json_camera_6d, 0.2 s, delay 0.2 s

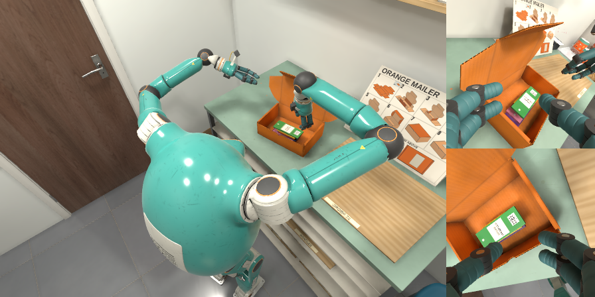R 308 -116 1097, 19 41 89, 31 84 -45, 39, tips 0 -29 146, 12 27 147, -12 28 146. L 136 -299 1213, 91 42 5, -17 48 -86, 40, tips 0 29 146, 12 -28 147, -12 -28 147. Base. Camera 979, -12 -65 -75
{"right": {"position": [0.308, -0.116, 1.097], "rotation": [0.931, -0.363, -0.037, 0.309, 0.838, -0.449], "gripper": 0.039, "thumb": [0.000, -0.029, 0.146], "index": [0.012, 0.027, 0.147], "middle": [-0.012, 0.028, 0.146]}, "left": {"position": [0.136, -0.299, 1.213], "rotation": [0.380, -0.775, -0.505, -0.175, 0.476, -0.862], "gripper": 0.040, "thumb": [0.000, 0.029, 0.146], "index": [0.012, -0.028, 0.147], "middle": [-0.012, -0.028, 0.147]}, "base": [0.000, 0.000, 0.000]}

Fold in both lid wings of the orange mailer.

{"right": {"position": [0.371, -0.118, 1.039], "rotation": [0.592, -0.766, 0.251, 0.797, 0.509, -0.325], "gripper": 0.039, "thumb": [0.000, -0.029, 0.146], "index": [0.012, 0.028, 0.147], "middle": [-0.012, 0.027, 0.146]}, "left": {"position": [0.124, -0.287, 1.202], "rotation": [0.479, -0.623, -0.618, -0.244, 0.582, -0.776], "gripper": 0.040, "thumb": [0.000, 0.029, 0.146], "index": [0.012, -0.028, 0.147], "middle": [-0.012, -0.028, 0.147]}, "base": [0.000, 0.000, 0.000]}
